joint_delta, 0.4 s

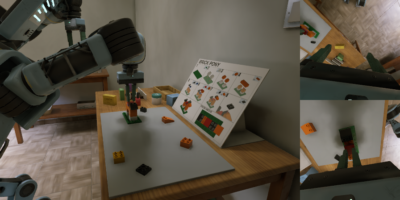R joints -17 133 58 103 113 -82 -11, 527 -272 105, -1 0 -100, -85 52 1, 14. L joints 164 14 -85 75 -57 111 -111, 478 52 334, 0 0 -100, 0 100 0, 110. Torso joints 238. Base. Camera -32 -850 347, 73 61 -30, 64 -77 0

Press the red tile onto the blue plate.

R485499491507487520504500 L499499499497499500498500
